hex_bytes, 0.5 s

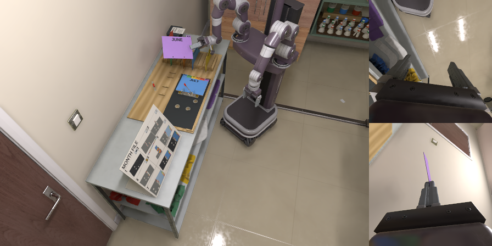R -29 1179 1473, -81 -15 -56, 46 -76 -46, 1. L 350 1369 1143, 0 100 0, 65 0 -76, 94. Base. Camera 1482, -5 81 58, 100 6 0

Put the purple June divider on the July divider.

C1872A7D0A2159DB29FFF7FF804801800800800000800800800
